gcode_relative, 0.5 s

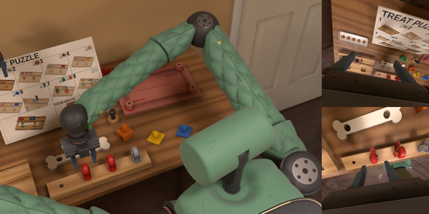R 468 287 108, 0 0 -100, -3 -100 0, 51. L 778 492 308, 0 0 -100, 0 -100 0, 110. Camera -410 417 1231, 63 -29 -71, -43 -90 -1

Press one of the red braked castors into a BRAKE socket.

T1 G91 G1 X-1.0 Y0.9 Z-8.5
T2 G91 G1 X0.0 Y0.1 Z0.0
